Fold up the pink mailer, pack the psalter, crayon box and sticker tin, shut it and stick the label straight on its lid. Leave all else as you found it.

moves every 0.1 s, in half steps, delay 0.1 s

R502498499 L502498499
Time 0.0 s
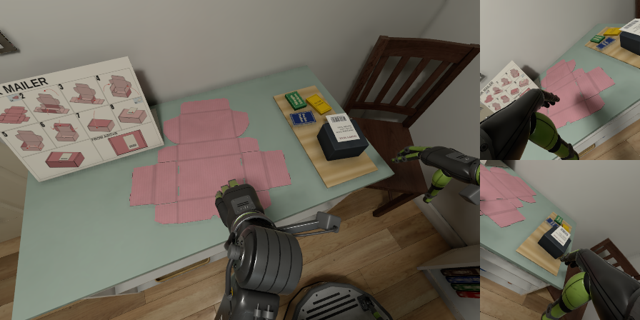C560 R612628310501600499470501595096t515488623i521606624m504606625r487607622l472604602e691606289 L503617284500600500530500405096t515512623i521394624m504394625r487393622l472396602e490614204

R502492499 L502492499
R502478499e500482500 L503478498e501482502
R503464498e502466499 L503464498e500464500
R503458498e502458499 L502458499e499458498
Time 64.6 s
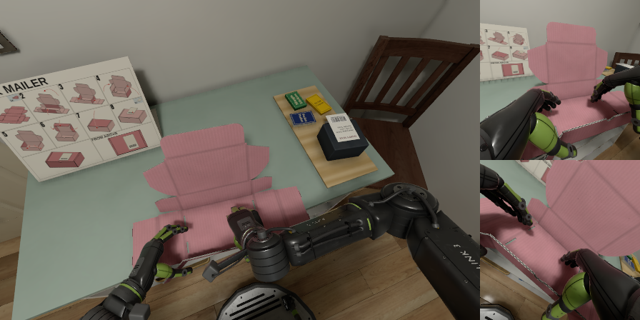C560 R501657278502599487463512592096t515488623i521606624m504607626r487607622l472604602e584607283 L464653270562573527523516404084t515503624i521404626m504404625r488403622l473404607e414612163

R503516501 L490504487499502494500t500496500i500503500m500503500r500503500
R503508501 L485504486498502492500t500490501i500504501m500503500e472460504
R502508499 L484504484498502492500t500502500i501500500m500501500e468452509
R502508499 L484504484498502492500i500499500
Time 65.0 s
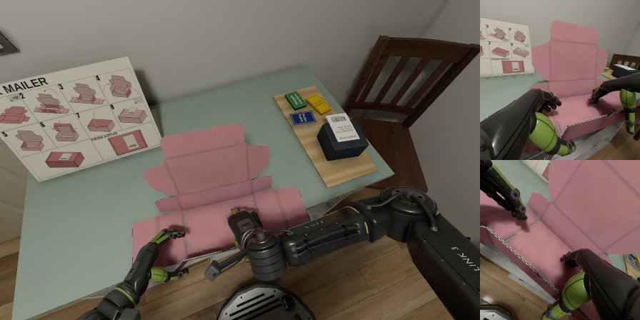C560 R501660278502599487463512592096t515488623i521606624m504607626r487607622l472604602e584609282 L460654267566570525522513403072t515495625i521409626m504407625r488406622l472405607e408604164

R502508499 L484506484498502492500
R503506501 L484504484498502492500m500501500r500501500l500501500
R503514501 L478506499497500490500t500498500i500501500
R503526501 L470508520495502487500t500488501i500506501m500503500
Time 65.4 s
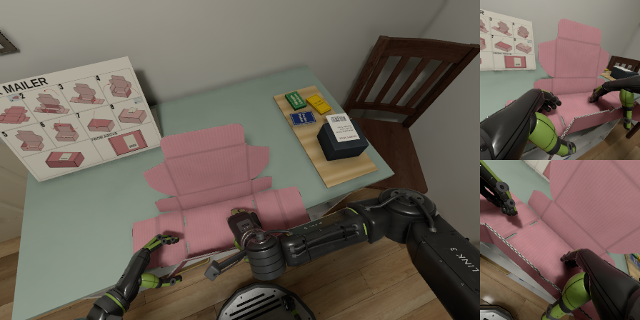C560 R501662279501599488462512592096t515487623i521606624m504606625r487607622l472604602e584609281 L455655265570567524523510403077t515499625i521407626m504407625r488407622l472406607e405598164

R503528501 L469506546492502486500t500496500i500502500m500501500r500501500
R504526500 L470504571491502489500t500488500i500506500m500504500r500505500l500504502
L490502575492500493500t501485499i500507500m500505500r500505500
Rm502503501 L520502562494500497500t500506499i500497499m500499500r500499500l501501501
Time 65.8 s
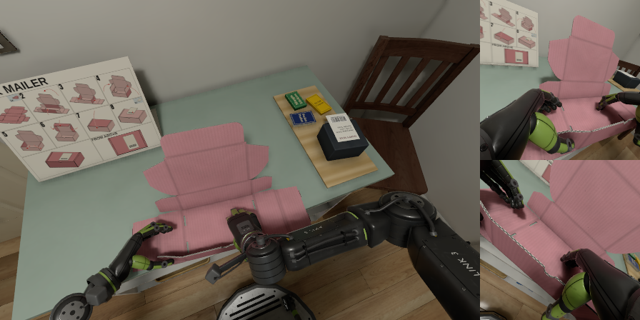C560 R500663279500600492462508592096t515488623i521606624m503604624r487607622l472604602e584610281 L450657277577562519522502403061t515489625i521414626m504411626r488411622l472409608e409607174

L553500543496500500500t500511499r500497500l500498499
R507522496m502505502 L579500528t500516499l500497499
Rm502506502 L539498507t501510499i500498500e496490516
Rm502506502 L457496486500498500500t502506499
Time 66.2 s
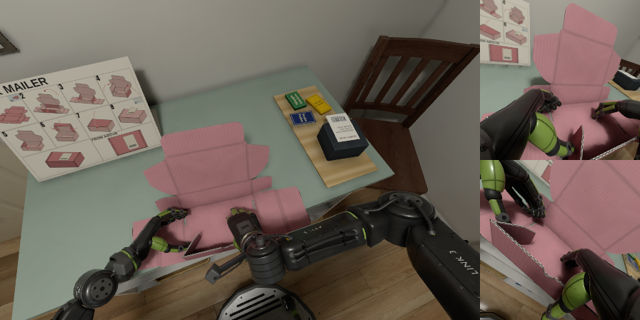C560 R500663279500600492463507592096t515488623i521606624m504604624r487607622l472604602e584610281 L461657284577562517522500402077t514500624i521408625m504409626r488408622l472408608e410608182

Rm502507502 L399496473t502504499
L383498471t501499500
Rm502508501 L387498492t500496501
Rm502508501 L397500525t500495501
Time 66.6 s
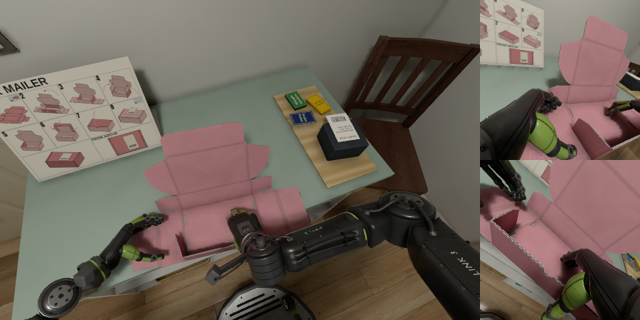C560 R500663279500600493463507593096t515488623i521606624m503605625r487607622l472604602e584610281 L437656279576562518523500403079t515502624i521408625m504408625r488408622l472406608e409606175

L423500566
Rm503508501 L453498602500500500500t500498500
L496500604
Rm503509500 L543502586e523504575
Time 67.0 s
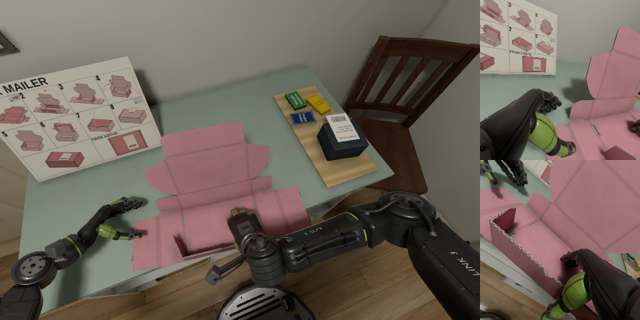C560 R500663279500600493463507593096t515488623i521606624m504604626r487607622l472604602e584610280 L427656296577561518523500403075t515498624i521408625m504408625r488408622l472406608e414611195

Rm503510500 L573502546
Rm503511499 L584502505
L570502461
Rm502512499 L546502427
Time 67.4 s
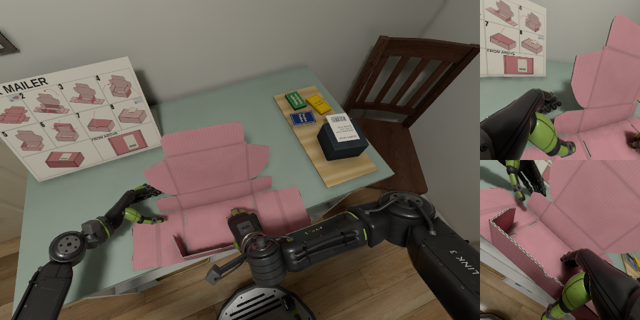C560 R500663279500600493463507593096t515488623i521606624m504604626r487607622l472604602e584610281 L441656300577561518523500403075t515498624i521408625m504408625r488408622l472406608e415611197

L528502409
Rm502512499 L524500410e475474417
L545500442e482476453
Rm503512499 L577502490t500501500m500499500r500499500l500499500
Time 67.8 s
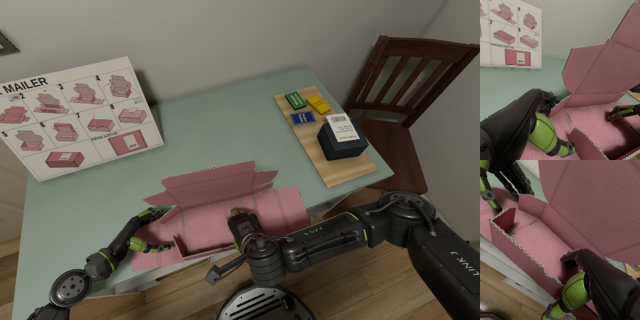C560 R500663279500600493463507593096t515488623i521606624m503605625r487607622l472604602e584610280 L448656281576562520525501403079t515498624i520402624m504406625r488408622l472406608e409606178

Rm503512499 L604504516
L599500528t500501500i502504501
L571498523i502502501
Rm503512499 L533498513t501500500i501501500
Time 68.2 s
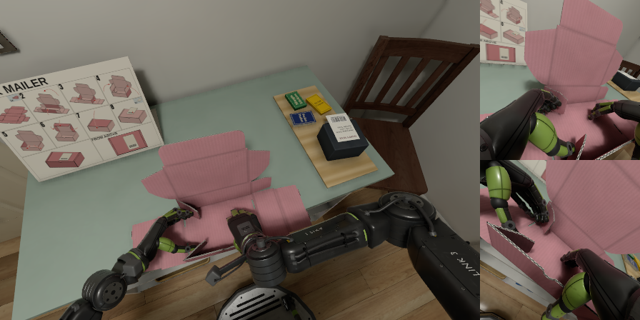C560 R500663279500600492463507593096t515488623i521606624m504606625r487607622l472604602e584610280 L468656285577561518523501403075t514499624i521409626m504407625r488407622l472407608e410607185

L486502499498500501500
L446502490i500499500m500501500r500501500l500499500
L422500485i499498500
Rm502513499 L418500483
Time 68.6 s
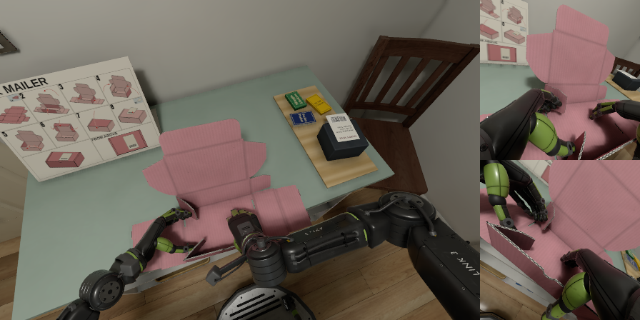C560 R500663279500600493463507593096t515488623i521606624m504606625r487607622l472604602e584610280 L461657283576562518523500403075t515498624i522409626m504408625r488407622l472407608e409606183

L440500489502502499500
L476500498
L498500504
hold
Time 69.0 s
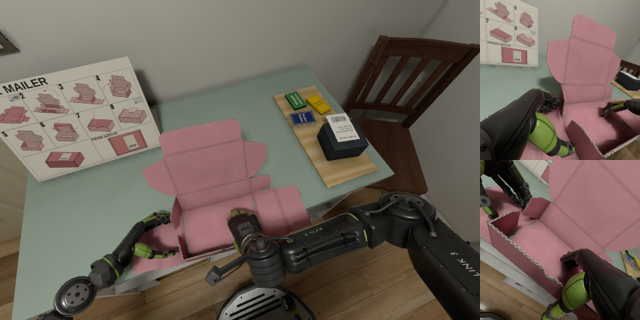C560 R500663278500600493463507593096t515488623i521606624m504606625r487607622l472604602e584610280 L450656280577562518522501403075t515498624i521408626m504408625r488408622l472406608e409606177

hold
hold
Rm503513498
L497504506
L498504508
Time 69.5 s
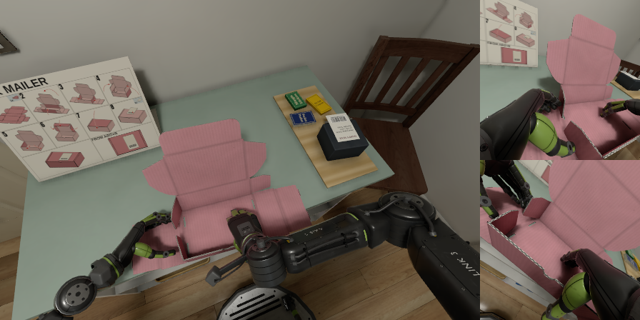C560 R500663278500600493463507593096t515488623i521606624m504606625r487607622l472604602e584610280 L450657280577562518522501403075t515498624i521408626m504408625r488408622l472406608e409606178

hold
hold
L469498495494500513500t500502500i500498500m500498500r500498500l500498499
L441494486488500528500t500505500i500495500m500495500r500495500l500496498
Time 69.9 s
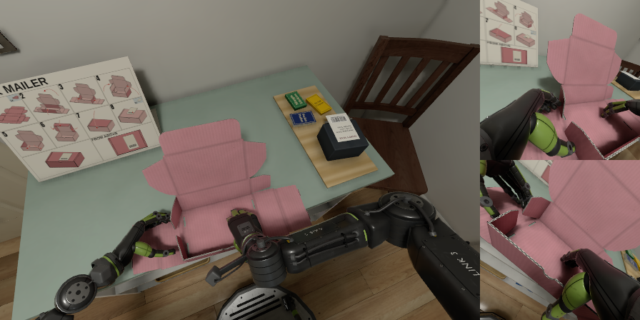C560 R500663278500600493463507593096t515488623i521606624m504606625r487607622l472604602e584610280 L448657280574565517522500403076t515499624i521408626m504408625r488408622l472406607e408604178

L438492485484500537500
L450492485483502542500t500505500i500495500m500495500r500494500l500496498
Rm501507499 L453490490483502547500t500504500i500496500m500496500l500498499
Rm501505500 L458492499482500548500t500505500i500495500m500494500r500494500l500496498
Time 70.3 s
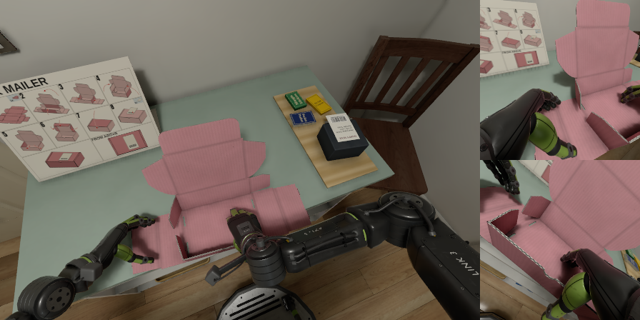C560 R500663279500600492463507593096t515488623i521606624m505612624r487607622l472604602e584610280 L435655276551586507522495403089t515505624i521401626m504402626r488401622l472401605e402593178

Rm501504500 L473496521482500548500t500504500e498490540
Rm501502500 L487502542483502547500t500505499i500495499m500494500r500494500l500495498
Rm501501501 L498506552483502547500
R505520501m501500501 L505512548484500544500t500503499i500497499r500497500l500498499
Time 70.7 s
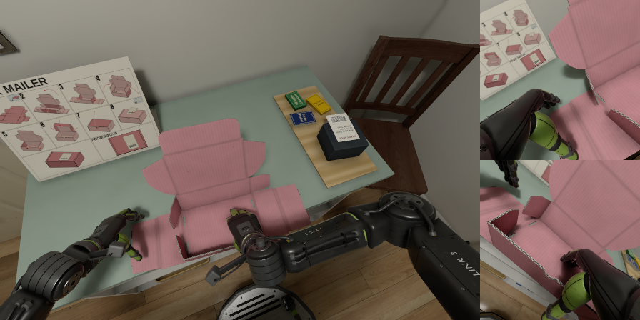C560 R500663279500600492463507592096t515488623i521606624m505612624r487607622l472604602e584610280 L430656281523597496523491403096t515510624i521396625m504396626r488395622l472397603e402592186

R507514500m501500502 L518532522489500532500
R506510499m501499502 L528552493494502517500
Rm500498502 L525538479497502506500
Rm499497502 L514512480499500503500
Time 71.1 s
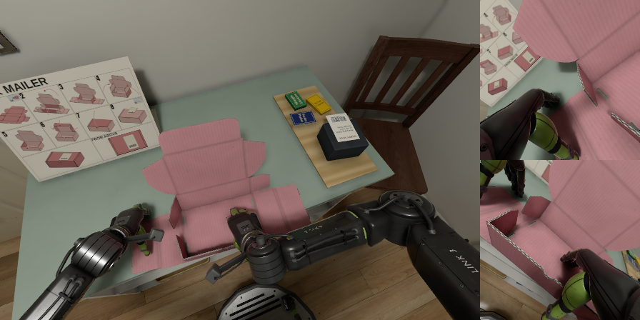C560 R500663279500600491462508592096t515488623i521606624m505611624r487607622l472604602e584610281 L433663283503599489525489404096t515512623i521394624m503392625r488393622l472396602e407598196

R507512500492494498500m499496502 L508508474498496501500
R511512503492488498500m499495502 L507506468497494499500
R511512503493486495500m500495502 L506506466496494498500m500505501
R511512503493488495500m500495502 L505506469496494498500m500506501
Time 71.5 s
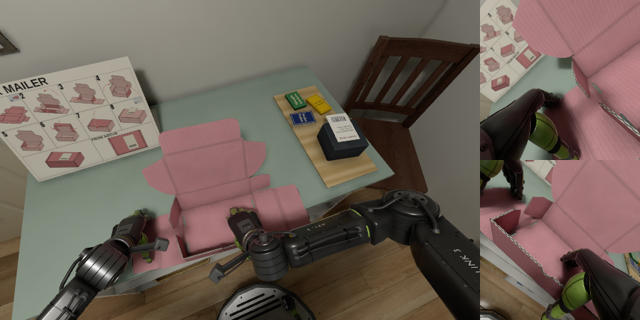C560 R501663280501600491456508589096t515488623i521606624m504609625r487607622l472604602e586609281 L434663278503599490528490405096t515512623i521393624m504389624r488393622l472396602e406598192

R510512501492492498500 L503506477
R508514498m500496501 L502502487m500508502
R505518497m499496501 L497472499m499509502
R505522497 L492444507m499510502e489472509
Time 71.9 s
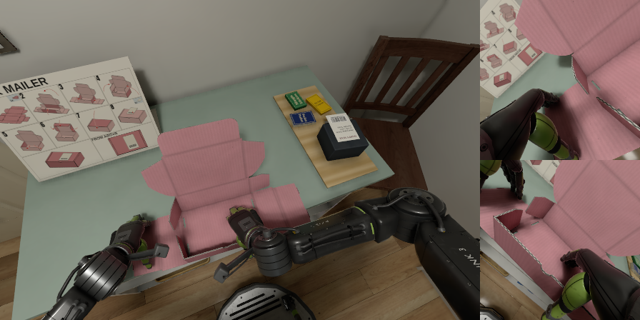C560 R501663280501600491453508588096t515487623i521606624m504606625r487607622l472604602e588608281 L434661276503599489530489405096t515513623i521394624m505393625r488393622l472396602e405597191

R507522496 L494454506m499506501
Rt501501500m500498502 L498482501m500498500
Lm500495499
hold
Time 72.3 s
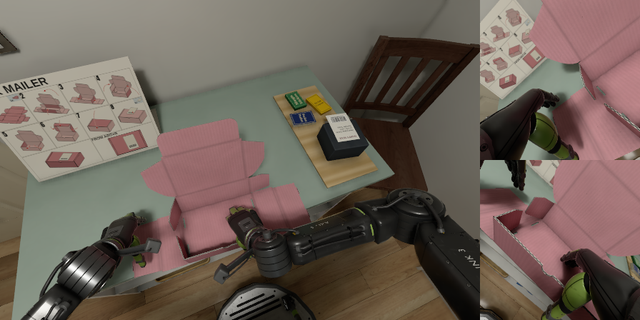C560 R501663280500600492452507588096t515488623i521606624m504606625r487607622l472604602e588608281 L433655276504599489530488405096t515512623i521394624m504396626r488393622l472396602e404594191

hold
Rt499500500
Rm500498503 L504496500
Rm500499503
hold
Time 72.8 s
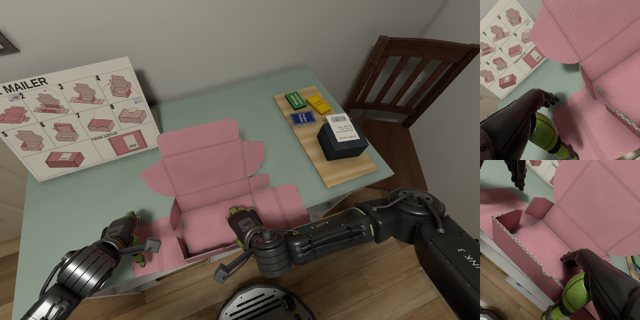C560 R501663280500600492452507588096t515488623i521606624m504606625r487607622l472604602e588608281 L433655276504599489530488405096t515512623i521394624m504394625r488393622l472396602e404594191

hold
Rm501499502
hold
hold
Rm501500501
hold
hold
R507522496490500494500
hold
Rm500500502
hold
Rm500501502
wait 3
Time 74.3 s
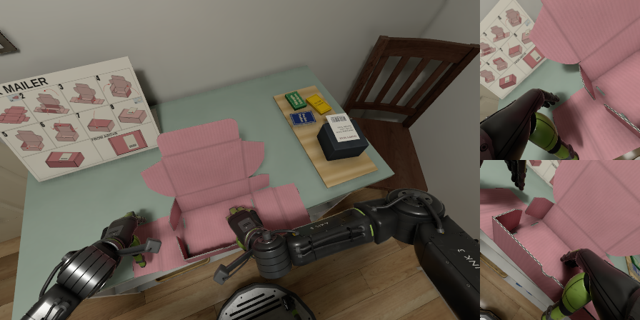C560 R501663280501600493453507588096t515488623i521606624m504606625r487607622l472604602e588609281 L433655276504599489530488405096t515512623i521394624m504394625r488393622l472396602e404594191

hold
hold
hold
hold
Rm501502501
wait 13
L501512522
R508520498 L501526541500502500500
R508510498e500492504 L504538528500504500500
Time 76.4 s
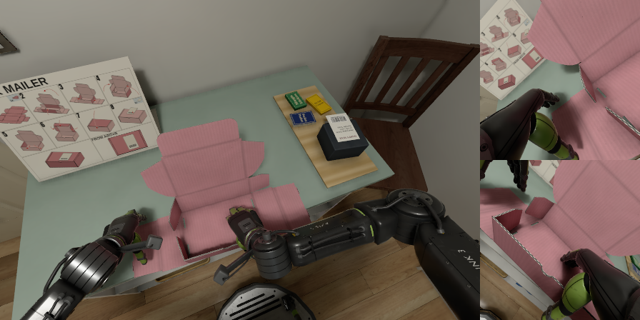C560 R501663280501600493453507588096t515488623i521606624m504607625r487607622l472604602e588609281 L433657279504599489529488405096t515512623i521394624m504394625r488393622l472396602e405595193

R508502498 L507542505
R505502497 L506528494
hold
R505504497m499500500 L505504488
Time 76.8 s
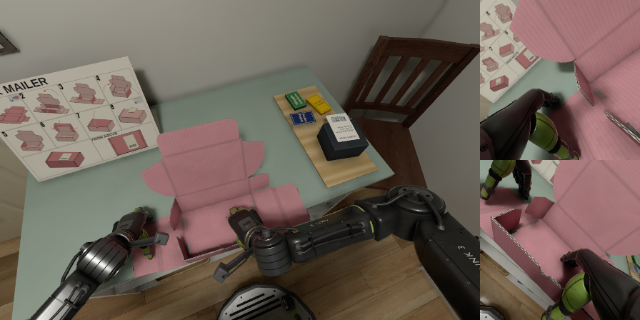C560 R502662280502600490453510588096t515488623i521606624m505608626r487607622l472604602e587607282 L434663281503599490528489405096t515512623i521394624m504393624r488393622l472396602e407598195

L506504483m500501501
L505502476
Rm499498500 L503502473m500505502
R504504500 L503502473m500506502
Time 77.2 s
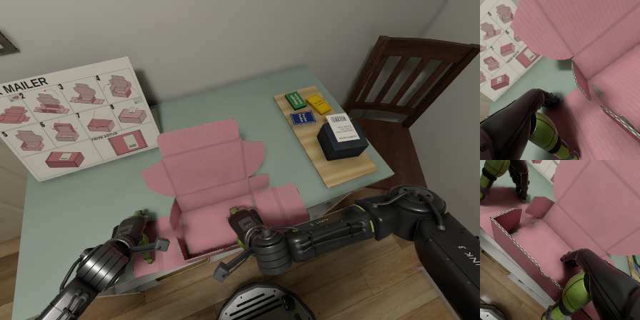C560 R502662280502599489453510587096t515488623i521606624m505609625r487607622l472604602e588607282 L435663278503599490528489405096t515513623i521394624m504390624r488393622l472396602e406598192

Rm498497500 L501504474m500506502
Rt501500500 L502504480m500506501
Rm498497501 Lm500507501
hold
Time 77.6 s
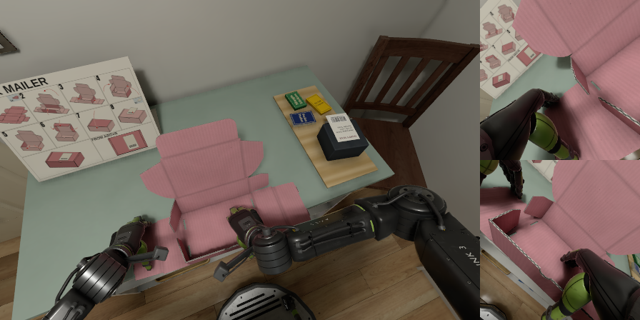C560 R502662280502599489452511587096t515488623i521606624m504607625r487607622l472604602e588607282 L435663275503599490528490404096t515513623i521394624m504391625r488393622l472396602e405597190

Li500501500m500507501
Rm499497501 Lm500508502
R503504498
hold
hold
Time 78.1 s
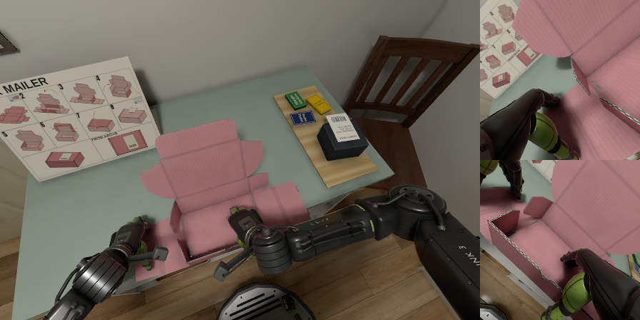C560 R502662280502599489452510587096t516488623i521606624m504607625r487607622l472604602e588607282 L435663275503599490528490404096t515513623i521397625m504394626r488393622l472396602e405597190

Rt500501499 Li501496499
Rt500502500 Lm499506501
Rt500503500 Li501495498
Rt500504501
Rt500504501m500497501 Li500497499
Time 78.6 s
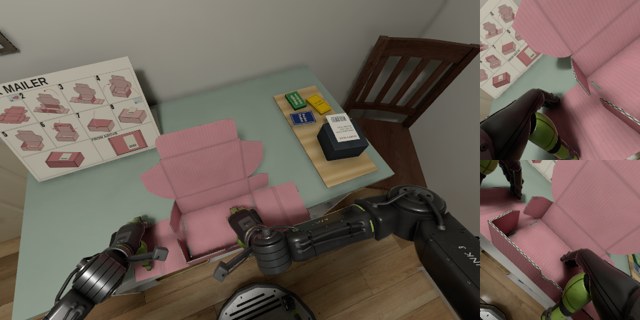C560 R502662280502599489453510587096t516491623i521606624m504607625r487607622l472604602e588607282 L435663275503599490528490404096t515513623i521395625m504394625r488393622l472396602e405597190

hold
hold
hold
Li500501500m499505501
hold
